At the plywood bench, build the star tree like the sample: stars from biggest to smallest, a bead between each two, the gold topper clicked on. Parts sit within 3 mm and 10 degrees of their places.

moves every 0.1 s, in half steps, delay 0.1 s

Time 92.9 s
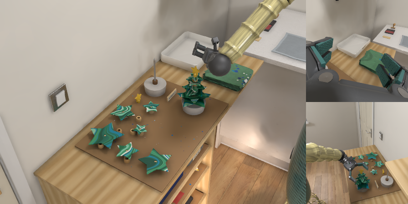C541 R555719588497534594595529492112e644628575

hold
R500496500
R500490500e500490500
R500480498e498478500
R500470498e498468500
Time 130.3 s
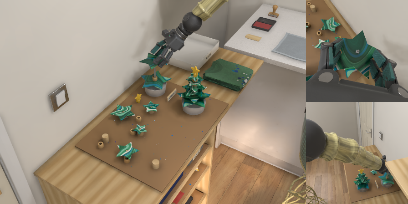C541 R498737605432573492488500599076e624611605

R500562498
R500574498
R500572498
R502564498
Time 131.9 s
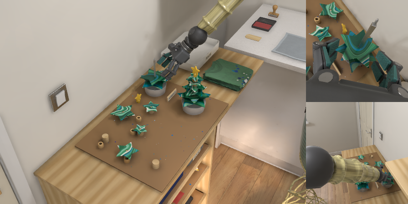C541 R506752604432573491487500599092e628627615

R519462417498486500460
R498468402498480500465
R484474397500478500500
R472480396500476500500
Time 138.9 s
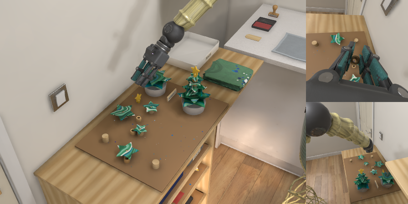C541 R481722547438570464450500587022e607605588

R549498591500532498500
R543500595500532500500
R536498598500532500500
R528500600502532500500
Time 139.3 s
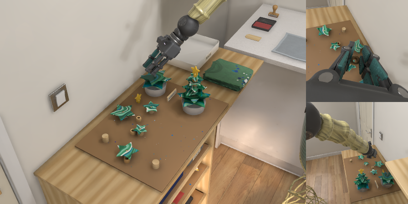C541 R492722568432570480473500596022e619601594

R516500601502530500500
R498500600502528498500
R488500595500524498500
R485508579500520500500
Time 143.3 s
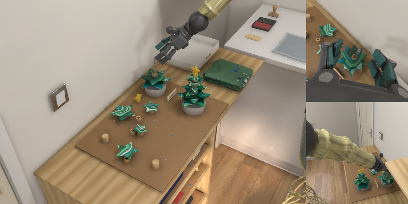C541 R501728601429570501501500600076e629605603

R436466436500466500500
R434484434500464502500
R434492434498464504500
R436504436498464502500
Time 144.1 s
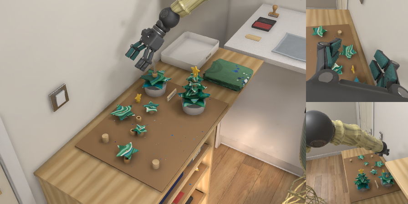C541 R473721574437569464451500587084e607613594

R449572447498472502500
R460586458498478502500
R470594468500484502500
R475598475500486502500
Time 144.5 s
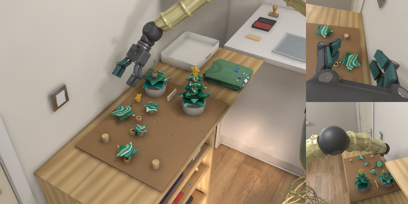C541 R460739562446568450432501573084e590636592

R479596477498488502500
R481588479500492502500
R483574481500496502500
R487552485500498502500
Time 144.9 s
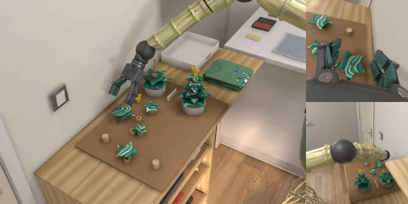C541 R456757557450567445426500567084e584651590

R493534490
R496516494
hold
hold
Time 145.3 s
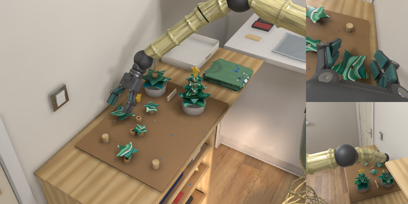C541 R454766555450567444425500567084e581659589

hold
R498514498
R494530496
R494534492
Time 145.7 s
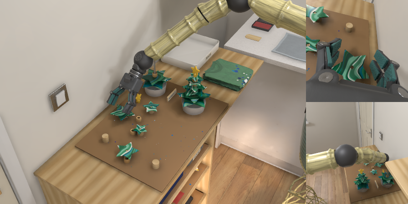C541 R454766555450567445426500567084e581659589

R494528492
R496520494
R496512496
hold
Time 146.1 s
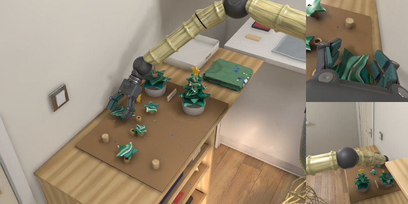C541 R453773554450567445426500567084e579665587

hold
R500500498500500500477
hold
hold
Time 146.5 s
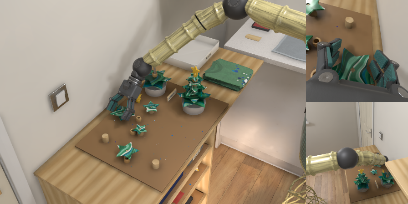C541 R452774553450567445426500567078e579665587

hold
hold
R502500500500500500494
hold
R500500500
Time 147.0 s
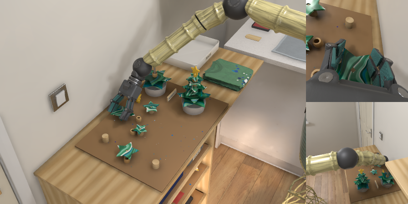C541 R452774553450567445426500567066e579665587

hold
R500496500
R506478506e510482509
R511456513500504500500e519464519
R513444517500514500500
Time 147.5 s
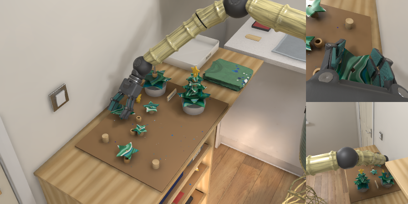C541 R453771554450567445426500567066e579664588

R515440519500524500500
R515438519500530500500
R515434523500534498500
R517436521500536498500
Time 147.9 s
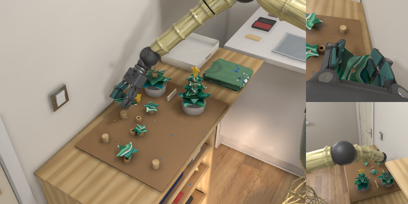C541 R456757559440567456440500580066e586650592

R517438521500536500500
R515442523500536500500
R515448523500536500500
R515454521502536500500
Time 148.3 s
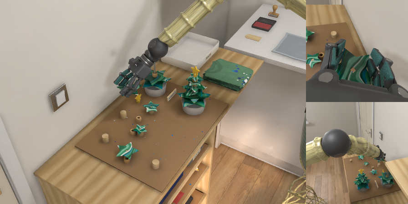C541 R460744564430567473465500594066e592633593

R515460521502536500500
R515466521500536500500
R517472519500536500500
R517478521500536498500e498454464
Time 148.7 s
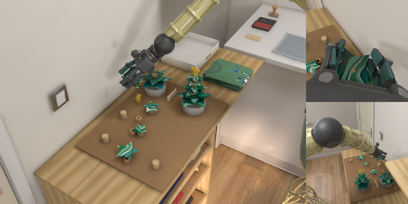C541 R464736568426567493492501600066e596621590

R517484523502536498500e492458459
R515488521502536500500e490466463
R515494519500536500500e486472463
R517496523500536500500
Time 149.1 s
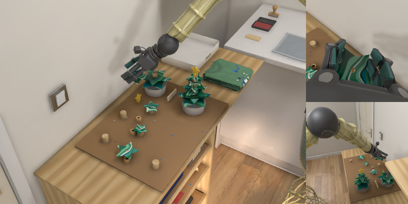C541 R467733573427567514519500598066e595613583

R519496521500536500500
R517494521502538500500
R517494521502538498500
R517496521500536498500
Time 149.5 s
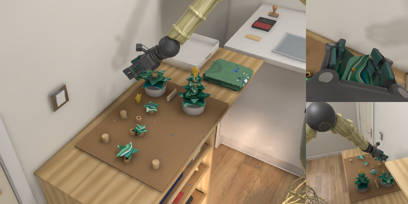C541 R472732578433567534545500589066e593609576

R517496519500536500500
R517496521500536500500e480492463
R515494521500536500500
R515494521502538500500
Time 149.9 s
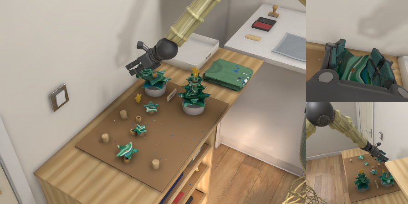C541 R476731583445567550568501574066e589606569

R517496521502538500500
R517496521500536500500
R517494521500536500500
R519496519500536500500
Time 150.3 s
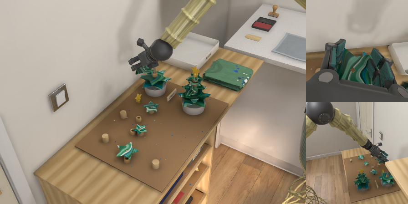C541 R479730588461567563586501552066e586606564

R519496519500536500500
R519496521500538498500
R519494521500538498500
R517496519500536500500
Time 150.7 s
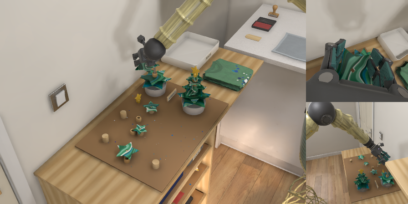C541 R484729593481567572597500526066e583609562

R517494519502536500500
R519494519502536500500e483516489
R519496519500536500500
R519496519500536500500
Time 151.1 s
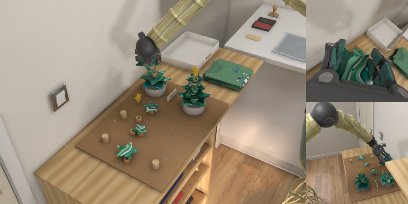C541 R488728597501567574600500499066e580613561

R519496521500536500500
R519494521500536500500
R519494519502536500500
R519494519502536500500
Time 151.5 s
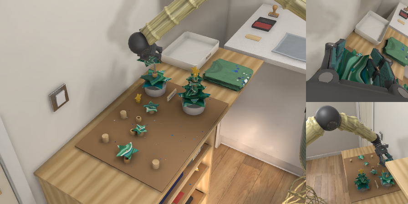C541 R492727602521567571596500471066e577618562

R519496517500536500500
R519496519500536500500
R519496519500536500500
R519496517500536500500
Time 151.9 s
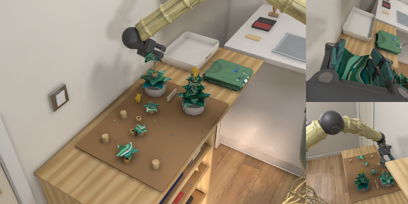C541 R496726606540567563584500446066e575623563

R517496517500532500500
R513506513500526498500
R509514511500518498500
R506522506502510500500
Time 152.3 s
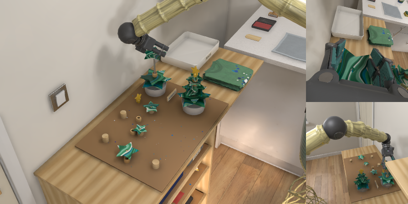C541 R500727609553567552570499429066e574630566

R504526502
R500516500500502500500
R500504498
hold
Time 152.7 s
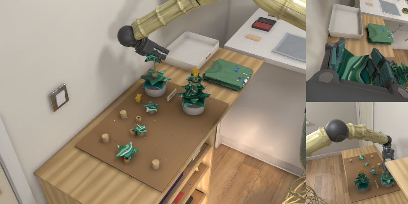C541 R500731610555567550567500426066e572634567

hold
R500500500
R500504500
R502508500
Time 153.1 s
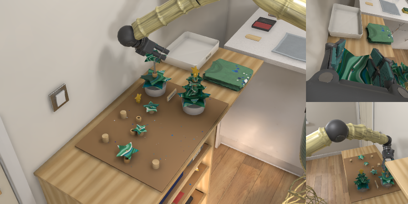C541 R500731610555567550567500426066e572634567

R502510500
R500510500
R500510500
R500510498
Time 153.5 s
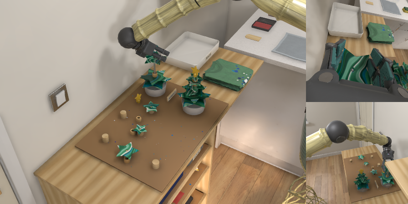C541 R500734610555567550567500426066e572636567

R500510498
R500510500
hold
hold
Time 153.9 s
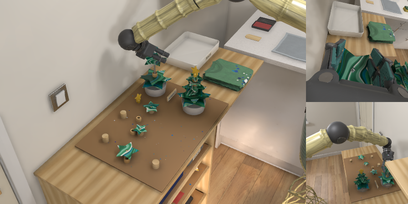C541 R500736610555567550567500426066e571637567

hold
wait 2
R500514498
R500532498
R500550498
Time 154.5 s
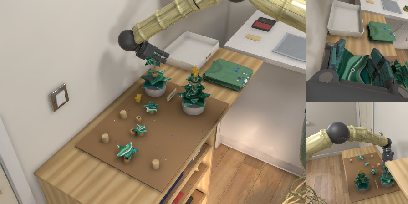C541 R500737610555567550567500426066e571638567

R500558498
R500554498
R500544498
R500532498
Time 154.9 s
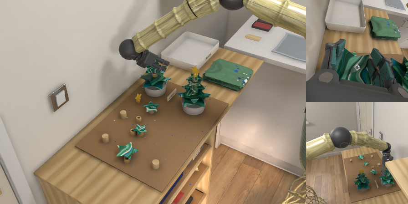C541 R500749610555566550567500426066e569646567

R500520498500500502515
R500508498
hold
hold
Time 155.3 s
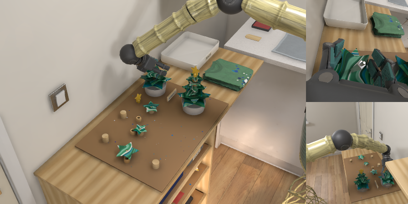C541 R500754610555567550567500426081e568649568

hold
R500500500
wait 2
R489484487
R473470474500498500500
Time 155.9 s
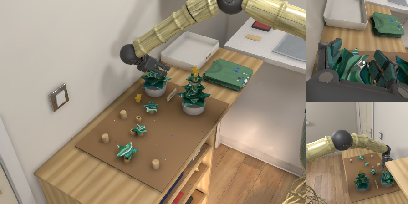C541 R500753610555567550567500426081e568649568

R460460462500494500500
R457462453500490500460
R459474454500482500460
R461492456500474500460
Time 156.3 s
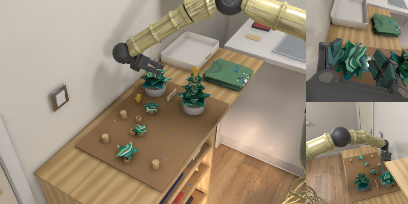C541 R492746601552567553572500430074e566647562

R462500458498470502473
R463504454498466502500
R464502456498464502500e492472465
R465504454498464500500e494476468
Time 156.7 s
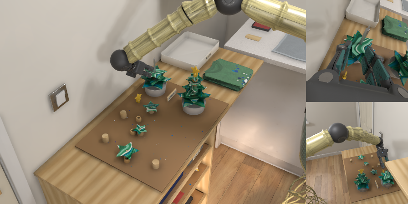C541 R483746592537568563586500449037e564644555

R465504452498466500500
R467506454498466502500
R471508454498464502500
R477510451498464500500
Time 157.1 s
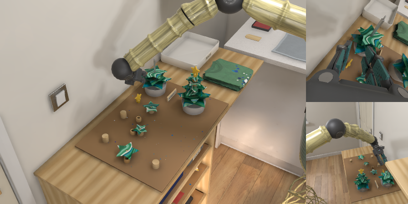C541 R475747580517569570597500477037e562638548

R481512449498466500500
R485516447498466502500
R493522446498464502500
R501524444498464500500e508482502
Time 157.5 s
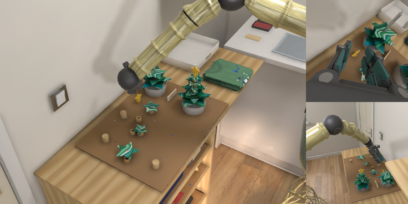C541 R471750570500570572600500500037e563634545

R509526442498466500500e511490519
R515530443496466500500
R517532443496466498500
R515532445498468498500
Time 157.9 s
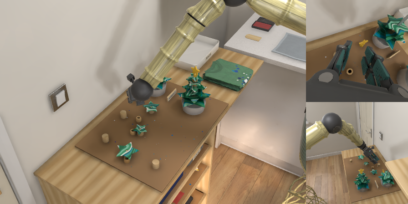C541 R473756558481571568596500527037e564631546

R513540457498474500500e498508504
R508546472498482500500e498534532
R502546492498490500500e498538532
R500536504e495530514
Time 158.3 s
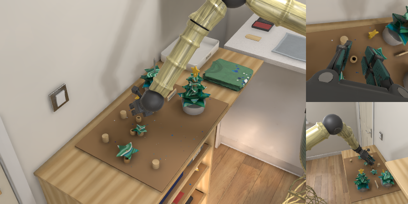C541 R476765549470572563590500543037e564633547

R498516500500498500500
R500504496
hold
hold
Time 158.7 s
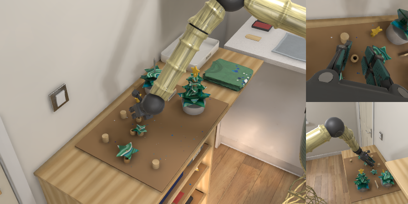C541 R475769549469572562590500544037e563637549

hold
hold
R500512506
R497528512
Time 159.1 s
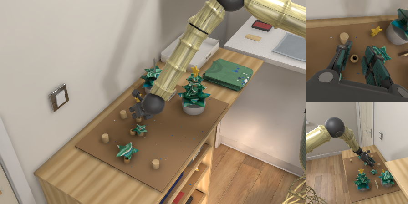C541 R475769550469572562590500544037e563637549

R497534514
R497530510
R498520504
R498514500
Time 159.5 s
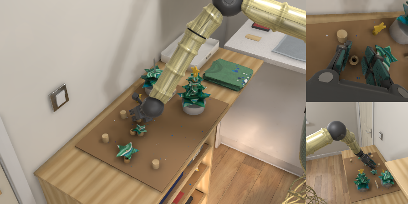C541 R475776553470572562590500544037e562642550

R500508502
R500502502
hold
R500498498500500500482
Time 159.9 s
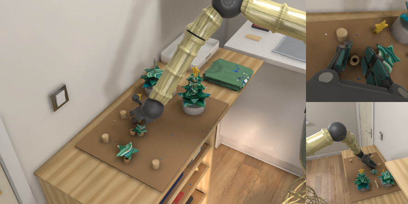C541 R475777553469572562590500544037e562644550

hold
hold
hold
hold
R500500500500500500495
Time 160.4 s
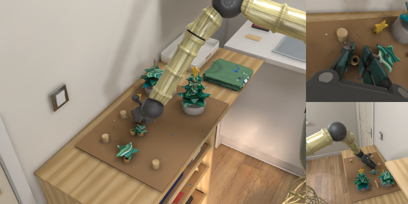C541 R475777553469572562590500544023e562644550

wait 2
R487494509
R473486518
R471470518
R481452517
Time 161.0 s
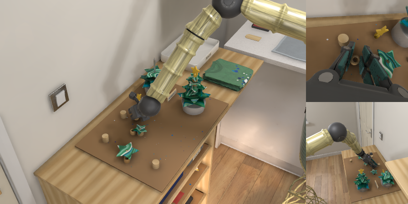C541 R470774556470572562590500544023e562644551

R496434526500498502500
R512424537500496500500
R523420551500492500500e542424534
R530424562500490500500
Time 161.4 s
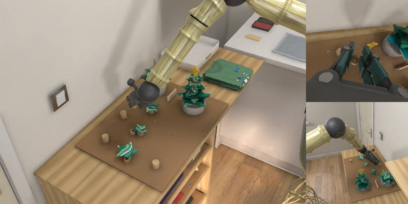C541 R471760562468572562589500546023e566635555

R534424566500490500500
R536424568500490498500
R536426570500490498500
R536428570500490500500
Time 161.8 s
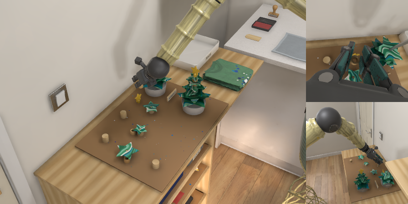C541 R479744576463572559584500554023e579619565

R536432572500490500500
R538436574500490500500
R538446574500488500500e570456542
R538456572500488500500
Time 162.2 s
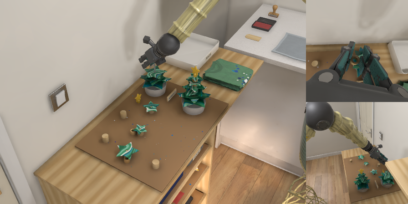C541 R487729592458572555580501560023e594607576

R533472560500492498500
R523490547500494498500
R512510529
R505520512
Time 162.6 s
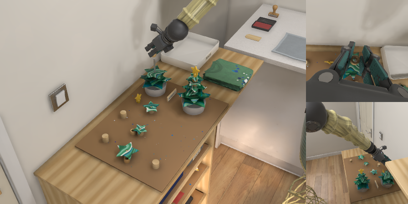C541 R493725604455572552576500565023e606602584

R502516502502500500500
hold
hold
hold
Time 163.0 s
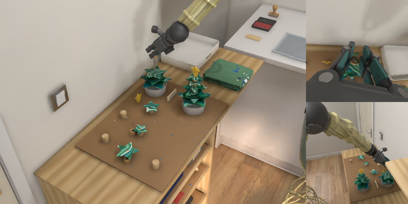C541 R494728605455572553576500565023e606603586

R498506502
R498512504
R500514504
R500514502
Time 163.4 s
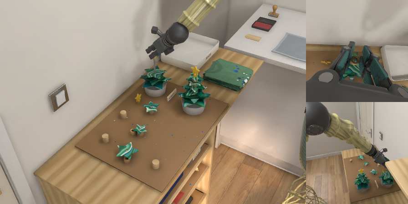C541 R494729606455572553576500565023e606604586

R500518500
R500524498
R500542498
R500558498
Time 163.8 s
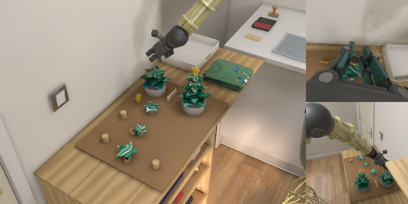C541 R494734606455572553576500565023e604607587

R500562500
R500556500
R500540498e486526505
R500524498500498502514e490514501
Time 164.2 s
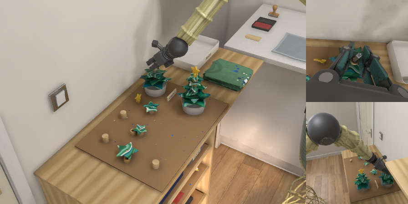C541 R494747606455572553576500565023e600616590

R500510498e496506502
R500502498500500500500e500502502
hold
hold
